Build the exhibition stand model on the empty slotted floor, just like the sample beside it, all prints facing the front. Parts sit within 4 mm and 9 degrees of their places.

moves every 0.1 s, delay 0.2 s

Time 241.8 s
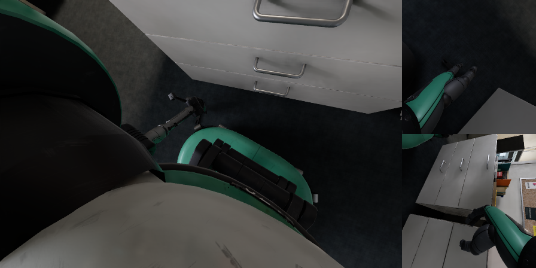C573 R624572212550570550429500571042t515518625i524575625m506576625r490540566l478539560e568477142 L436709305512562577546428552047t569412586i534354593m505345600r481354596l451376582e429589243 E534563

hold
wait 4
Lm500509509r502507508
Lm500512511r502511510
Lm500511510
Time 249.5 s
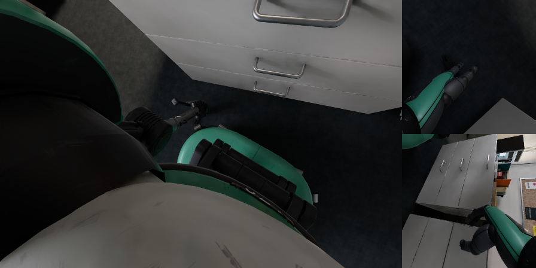C573 R624572212550570550429500571042t515518625i524575625m506576625r490540566l478539560e568477142 L433717304502560580540427555049t568412587i535354593m506341596r477349588l451376582e440592253 E534563

Lm499500499r502504506
Lr502503504
Lm499500499r501500500
Lr501500500
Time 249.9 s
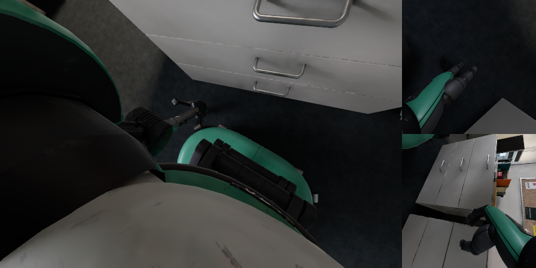C573 R624572212550570550429500571042t515518625i524575625m506576625r490540566l478539560e568477142 L433717304502560580540427555049t568412587i535354593m506342597r477354596l451376582e440592253 E534563

Lr501499498
Lm498498496
Lm498498495r501497496
Lm498497494r501496495
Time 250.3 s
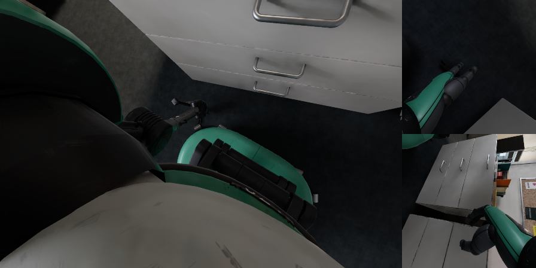C573 R624572212550570550429500571042t515518625i524575625m506576625r490540566l478539560e568477142 L433717304502560580540427555048t568412587i535354593m506344599r477357600l451376582e440592253 E534563

Lm498497493r501495493
Lm498496492r501495493
Lm498497492r501495493
Lm499498495r501495492
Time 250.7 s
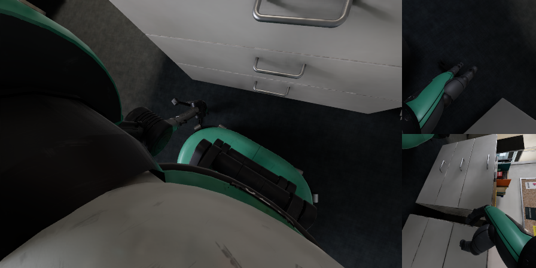C573 R624572212550570550429500571042t515518625i524575625m506576625r490540566l478539560e568477142 L433717304502560580540427555049t568412587i535354593m505341594r478355597l451376582e440592253 E534563

Lm499499499r500495492
Lm499500502r500494490
Lm499501504r500495490
Lm500502505r500494489
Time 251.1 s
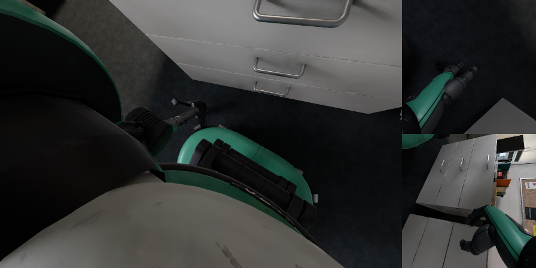C573 R624572212550570550429500571042t515518625i524575625m506576625r490540566l478539560e568477142 L433717304502560580540426555051t568412587i535354593m505338589r477352594l451376582e440592253 E534563

Lm499504507r500495490
Lr500495490
Lm499503504r501496492
Lm499503503r501497493
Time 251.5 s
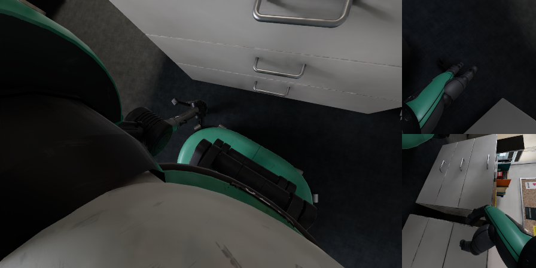C573 R624572212550570550429500571042t515518625i524575625m506576625r490540566l478539560e568477142 L433717304502560580540427555049t568412587i535354593m506341594r476348588l451376582e440592253 E534563

Lm499502503
Lm499502503r501498495
Lm499502503r501499496
Lm499501501r501499497
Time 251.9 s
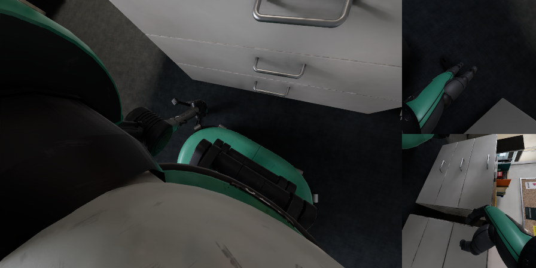C573 R624572212550570550429500571042t515518625i524575625m506576625r490540566l478539560e568477142 L433717304502560580540427555048t568412587i535354593m506343598r476347586l451376582e440592253 E534563

Lr501499497
Lr501499497
Lr501499497
Lr501499497
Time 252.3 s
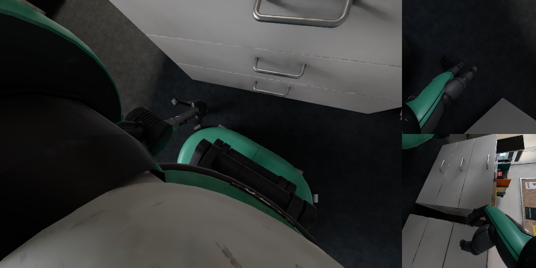C573 R624572212550570550429500571042t515518625i524575625m506576625r490540566l478539560e568477142 L433717304502560580540427555048t568412587i535354593m506344599r477348587l451376582e440592253 E534563

hold
hold
hold
Lm498499499
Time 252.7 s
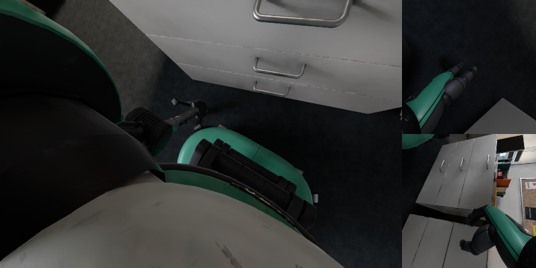C573 R624572212550570550429500571042t515518625i524575625m506576625r490540566l478539560e568477142 L433717304502560580540427555048t568412587i535354593m506344599r477349588l451376582e440592253 E534563

hold
Lm498499499
Lm498498498
hold
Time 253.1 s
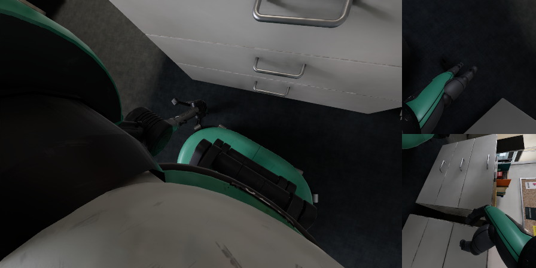C573 R624572212550570550429500571042t515518625i524575625m506576625r490540566l478539560e568477142 L433717304502560580540427555048t568412587i535354593m506344599r477349588l451376582e440592253 E534563

hold
hold
Lr501499496
hold
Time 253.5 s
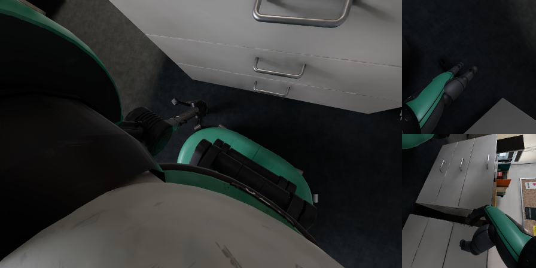C573 R624572212550570550429500571042t515518625i524575625m506576625r490540566l478539560e568477142 L433717304502560580540427555049t568412587i535354593m506342597r477349588l451376582e440592253 E534563

hold
hold
hold
hold
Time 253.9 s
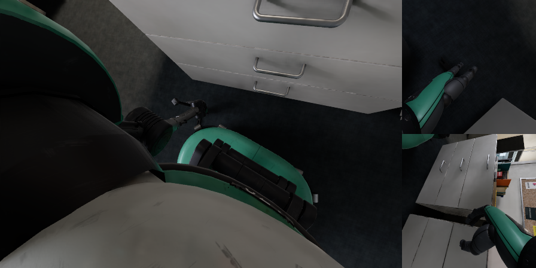C573 R624572212550570550429500571042t515518625i524575625m506576625r490540566l478539560e568477142 L433717304502560580540427555049t568412587i535354593m506342597r476349588l451376582e440592253 E534563

hold
L500500500500500501500
Lm498500500
L501500500501500501500
L501500499501500501500
L502500500501500502500
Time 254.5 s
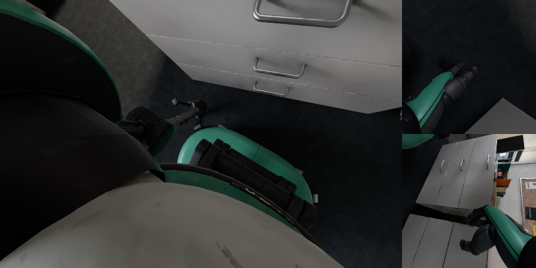C573 R624572212550570550429500571042t515518625i524575625m506576625r490540566l478539560e568477142 L433717304501560580541427555049t568412587i535354593m506342597r476349588l451376582e440592254 E534563

hold
L502501500501500501500
L501501499501500501500
Lr502498495
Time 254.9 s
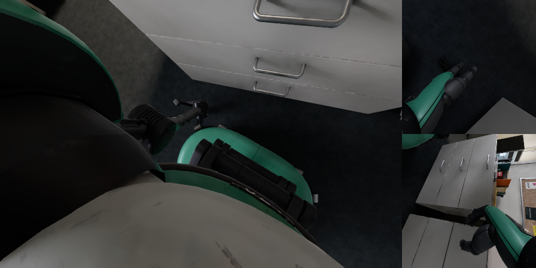C573 R624572212550570550429500571042t515518625i524575625m506576625r490540566l478539560e568477142 L434718304500560580542427554049t568412587i535354593m506342597r476349589l451376582e442592256 E534563

Lr502498495
Lr502498495
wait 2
Lm497501500r501498495
Lr501498495
Lr501497494
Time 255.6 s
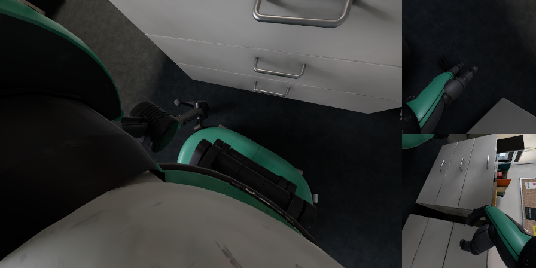C573 R624572212550570550429500571042t515518625i524575625m506576625r490540566l478539560e568477142 L434718304499559580543428554048t568412587i535354593m506343597r477349589l451376582e443592256 E534563

Lm496502501r502497494
Lm496502502r502498495
Lr502498495
Lm496500501r502498495
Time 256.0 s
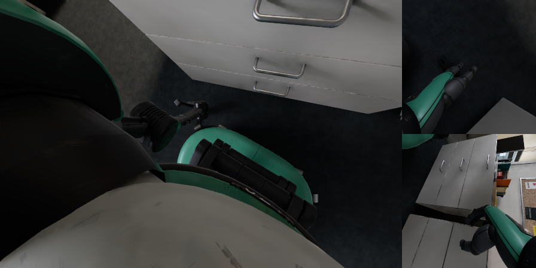C573 R624572212550570550429500571042t515518625i524575625m506576625r490540566l478539560e568477142 L434718304499559580543428554048t568412587i535354593m506344598r476349588l451376582e443592256 E534563

L500499501
Lm496501502
hold
L500499500
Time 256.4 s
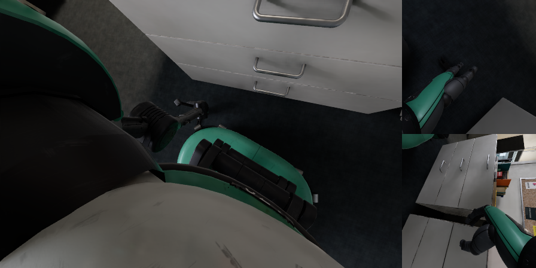C573 R624572212550570550429500571042t515518625i524575625m506576625r490540566l478539560e568477142 L434718304499560580543428554048t568412587i535354593m506344598r476349588l451376582e443592256 E534563

L500497500
L500493500
L498488500500499500500
L497481502500498499500m498499499r502498496
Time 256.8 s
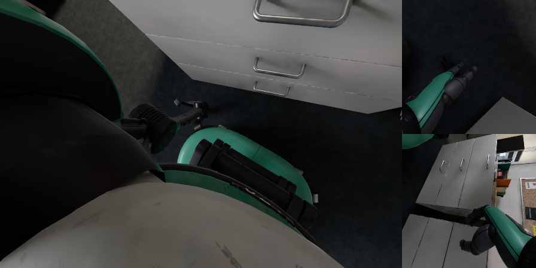C573 R624572212550570550429500571042t515518625i524575625m506576625r490540566l478539560e568477142 L434717304499559580543428554047t568412587i535354593m505346600r476348587l451376582e441592253 E534563

L493472503500495497500e464491470
L491463504500493495500m498498498e453485473
L492459502500492494500m499498497r502499497e453482477
L492457503500491493500m499497496e461481479
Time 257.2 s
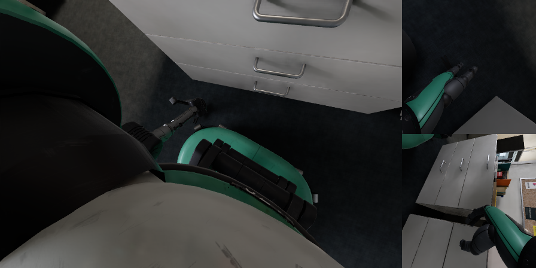C573 R624572212550570550429500571042t515518625i524575625m506576625r490540566l478539560e568477142 L432707304496560580537427557047t568412587i535354593m505345600r476348587l451376582e428588242 E534563

L491458503500491493500r503499497e467481480
L490457505500491494500e471481483
L490457505500491494500e474481485
L490458505500491494500
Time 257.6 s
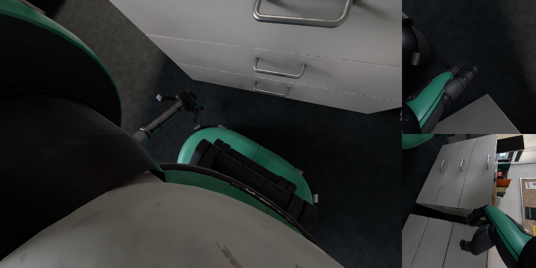C573 R624573212550570550429500571042t515518625i524575625m506576625r490540566l478539560e568477142 L429690305492562578523425562049t568412587i535354593m506342596r477349588l451376582e414581234 E534563

L491465503500492495500
L493474503500494496500
L496486503501496498500m498500500
L498495501
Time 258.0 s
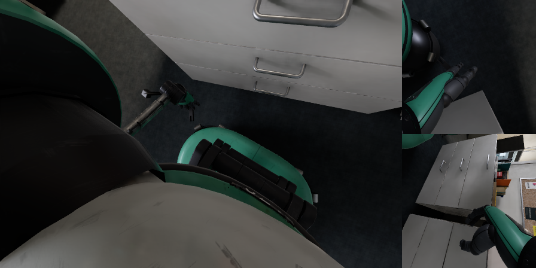C573 R624572212550570550429500571042t515518625i524575625m506576625r490540566l478539560e568477142 L426676306489564576510424565049t568412587i535354593m506342596r477349588l451376582e406574230 E534563

Lm497500501r502498496
hold
hold
R500498500 L500498501m497499498
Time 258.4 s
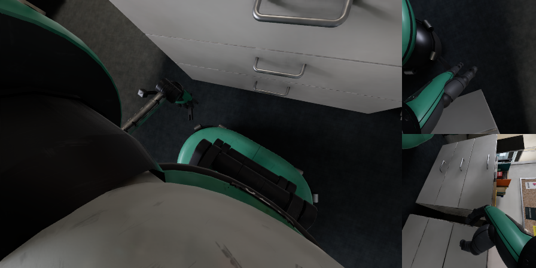C573 R624572212550570550429500571042t515518625i524575625m506576625r490540566l478539560e568477142 L425674306488563577509424564049t568412587i535354593m506342597r477349588l451376582e405573229 E534563

R500494500e501495498 L501494502e494493506
R500489500e502489496 L501489502m498497496e488486512
R500483499501500499500e504484493 L501484502501500499500e487480514
R499480499e505481491 L501481501m498497495e488476513
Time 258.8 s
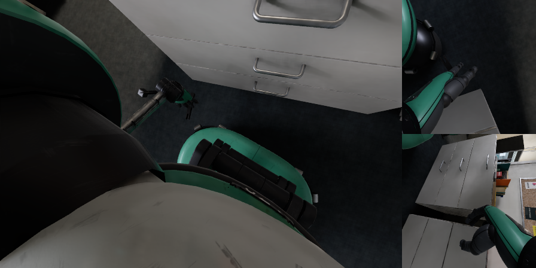C573 R624570212551570550429500571042t515518625i524575625m506576625r490540566l478539560e568476142 L426672307488563577509423564048t568412587i535354593m505344599r477349588l451376582e403571232 E534563

R500476499e504477490 L501476501r502498496e489472513
R500472499500500500500e503474490 L501472501m498498498e488470513
R500472500e503474491 L500472500m498497495e490470511
R500473500e503475491 L500474500m498497496e492472509
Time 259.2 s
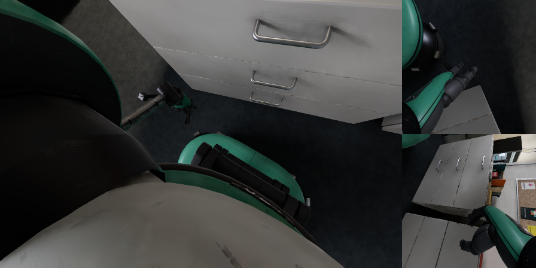C575 R627575214552569550431500572042t515518625i524575625m506576625r490540566l478539560e571481142 L431677314490562578509423563048t568412587i535354593m506343598r477349588l451376582e402575244 E534563

R500476500e505477491 L500477500m498500500r502498495e495474507
R500477500e505478491 L500477500r502498495e497475506
R499477500e505478491 L500477500m497502503r502498495e497474505
R500478500e505479491 L500478499r502498496e498475505
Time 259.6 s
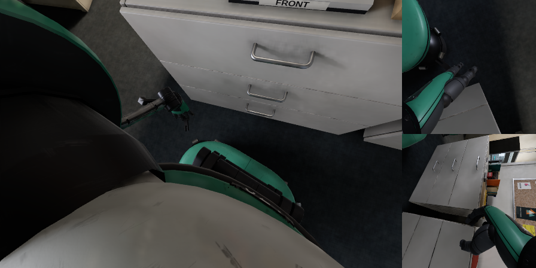C575 R622575216553569549433500574042t515518625i524575625m506576625r490540566l478539560e566482142 L429678322492562578511423563049t568412587i535354593m506341595r477349588l451376582e396575255 E534563

R500478500e505479492 L500478500r502498496e498475505
R500479500e505479493 L500478500m498501501r502498496e499476504
R500478499e504478493 L500477500r502498496e498475504
R500478499e504479493 L500478499r502498496e499475503
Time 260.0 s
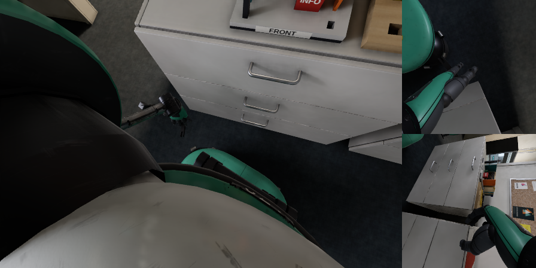C575 R632580220553569549433500574042t515518625i524575625m506576625r490540566l478539560e577487142 L438682325492562578511423563048t568412587i535354593m505343598r477349588l451376582e405578260 E534563

R500477500e503479493 L500477500r502498496e499475504
R500478500e504479494 L500479499m498499499r502498496e500476503
R500478500e503479495 L500478499r502498496e499475503
R500479500e503480495 L500479499r502498496e500476503
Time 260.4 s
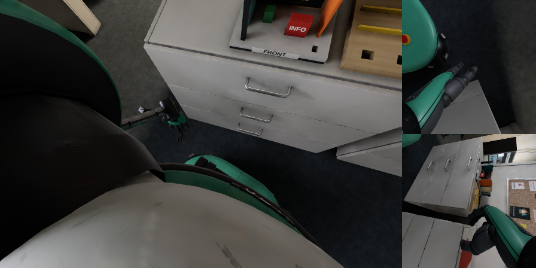C573 R634582222554569548434500575042t515518625i524575625m506576625r490540566l478539560e579490143 L443685332494562578513423562048t568412587i535354593m506343598r477349588l451376582e408580269 E534563

R499479500e503480495 L500478500r502498496e499476503
R500479500e503480495 L500480500r502499496e501477503
R500478500e503479496 L499478499e500476503
R500478500e503479496 L499478499e500476503
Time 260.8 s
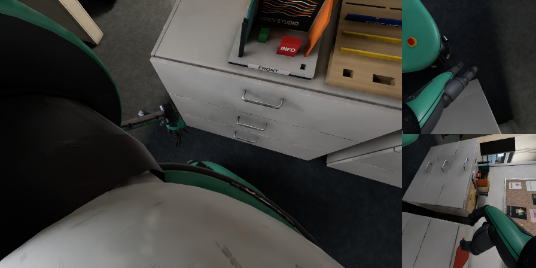C571 R635584232554569548434500575042t515518625i524575625m506576625r490540566l478539560e581492151 L443686341494562578513423562048t568412587i535354593m506343598r477349588l451376582e408580279 E534563

R500478500e503479496 L499478499e500475503
R500478500e503479496 L500478499499500500500e501475503
R500477500499500501500e502478497 L500477499e500474504
R500478500e502478497 L499477499e499475504
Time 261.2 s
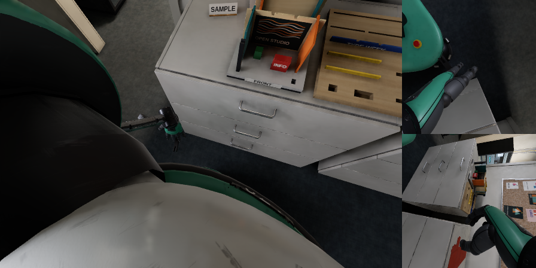C570 R638588231554569548434500575042t515518625i524575625m506576625r490540566l478539560e586496148 L446690339493562578512423563048t568412587i535354593m506343598r477349588l451376582e412583279 E534563

R500480500e503480498 L499480499e500476504
R500484500e504482498 L499483500e503478504
R500488500e504486499 L500488499m498499499e504482505
R500493500e503491500 L500493498499500500500e503488505
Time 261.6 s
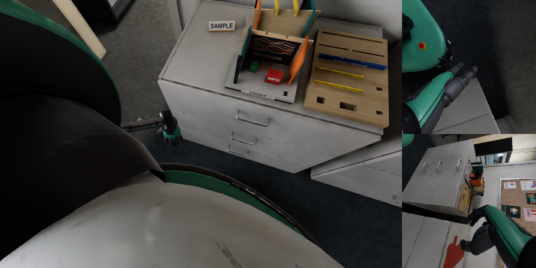C568 R639591235554570547434500575042t515518625i524575625m506576625r490540566l478539560e588500151 L448693344494562578513423563048t568412587i535354593m506343598r477349588l451376582e413585285 E534563

Re501497500 L499498499e500495505
Lm498499498
hold
R500498500 L501498500m498498497
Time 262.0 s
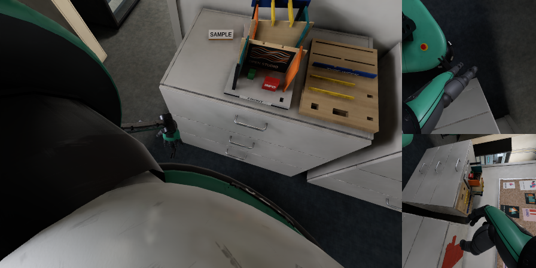C567 R641595234554570547435500576042t515518625i524575625m506576625r490540566l478539560e590503151 L450697344494563577513424563048t568412587i535354593m506343598r477349588l451376582e416587287 E534563

hold
Lm498497495
Lm498497496
Lm498497495
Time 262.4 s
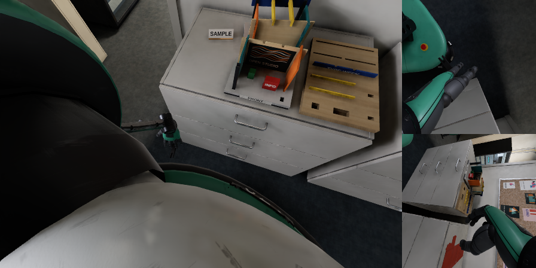C567 R642595233554570547435500576042t515518625i524575625m506576625r490540566l478539560e591502149 L451697342494563577513424563048t568412587i535354593m506343597r477349588l451376582e417587286 E534563

hold
Lm498498496
hold
hold
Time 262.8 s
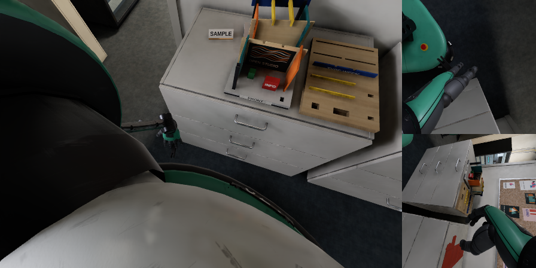C567 R642595233554570547435500576042t515518625i524575625m506576625r490540566l478539560e591502149 L451697342494563577513424563049t568412587i535354593m506342597r477349588l451376582e417587286 E534563

Lm498497494
L500495501500499500500m498497493
L499485502501496498500m498496492
L498471503502492495500m498496492r501498496
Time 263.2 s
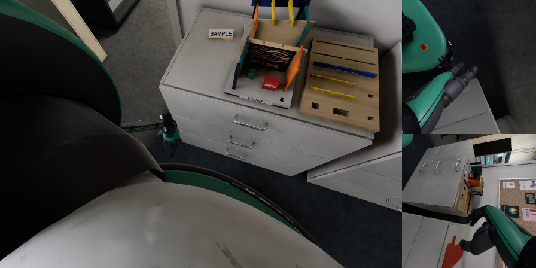C567 R642595233554570547435500576042t515518625i524575625m506576625r490540566l478539560e591502149 L451696342494563577513424563049t568412587i535354593m506342596r477349588l451376582e417587286 E534563

L497456505503487493500m498496492
L497446507503484491500m498496493r501498496
L497442508504482491500m498497493
L497441508504482490500r502498496e472469501
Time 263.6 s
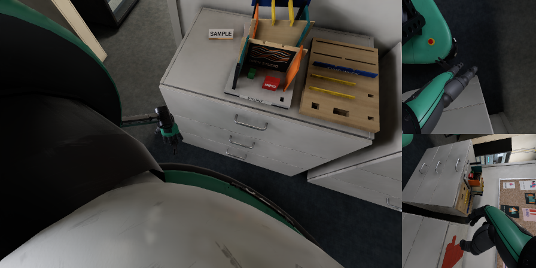C567 R642595233554570547435500576042t515518625i524575625m506576625r490540566l478539560e591502149 L450681343487562578496421562050t568412587i535354593m506340593r476349588l451376582e406579286 E534563

L497441508504482490500r502498496
L496440508504482491500r502498496
L497440509504482491500m498498495r502498496
L498441510503482491500m498498495r502498496e483467502
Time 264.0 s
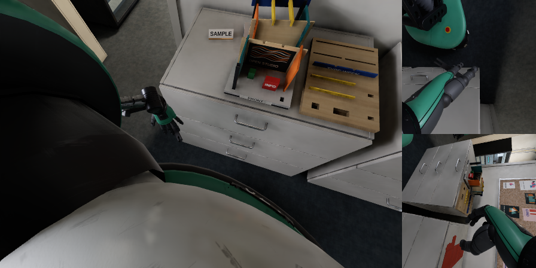C567 R642595233554570547435500576042t515518625i524575625m506576625r490540566l478539560e591502149 L448658346476561576471421554050t568412587i535354593m506339592r476349588l451376582e396565287 E534563

L500443511503482492500m498498495r502498496e487476497
L501444513503482493500m498498495r502498496e492487494
L502445517502482494500m498498495
L505449522500481496500m498498495
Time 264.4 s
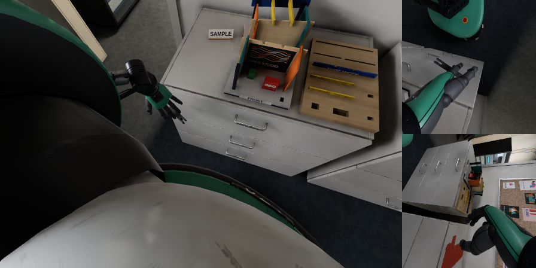C567 R640596237554570547435500576042t515518625i524575625m506576625r490540566l478539560e589504154 L446636355466561571451424542050t568412587i535354593m506339592r476349589l451376582e388556292 E534563

L511455529498482498500m498498495
L517466531496485500500m498498495
L515480528495490502500m498498495r503498495e518475548
L510492522496493504500m498498495r503498495e518490534
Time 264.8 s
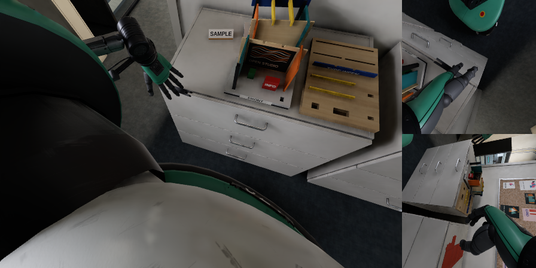C567 R644596232555570546435500576042t515518625i524575625m506576625r490540566l478539560e592503149 L453620359455564562440426532050t568412587i535354593m506339592r476349589l451376582e394554293 E534563

L508497520496495504500m498498496e520517518
L511499518496497503500e524537509
L515501522494496504500e534542513
L520505530491495506500e549538523
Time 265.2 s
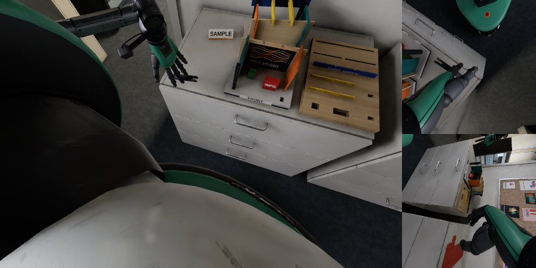C567 R642595233554570547435500576042t515518625i524575625m506576625r490540566l478539560e591502149 L455616367444565552441425531050t568412587i535354593m506340593r477349588l451376582e401555307 E534563

L523509534489495508500
L520515530489497509500m497498495
L514520520490498508500m497498495r502498496
L508520511491499506500m497498495
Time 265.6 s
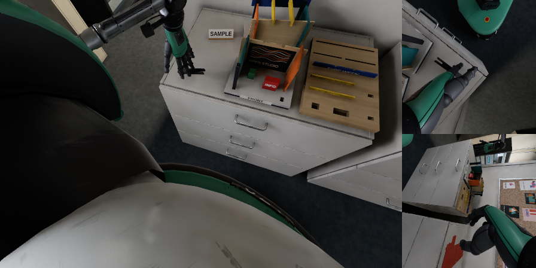C567 R642595233554570547435500576042t515518625i524575625m506576625r490540566l478539560e591502149 L462620379435565539447424538050t568412587i535354593m506340593r477349588l451376582e423568316 E534563

L504515505494500503500m497498495
L501508501m497498495
Lm497498495
Lm497498495
